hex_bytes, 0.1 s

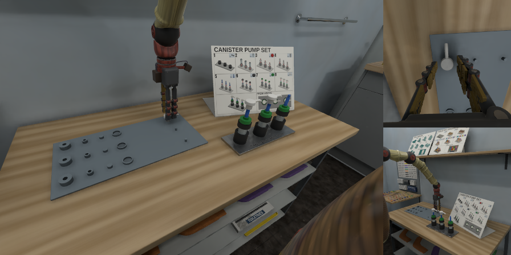R -76 346 598, 0 100 0, 51 0 -86, 46. Base. Camera 397, 3 57 82, 100 -6 0

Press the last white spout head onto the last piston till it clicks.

80180082F800800800A60800800800
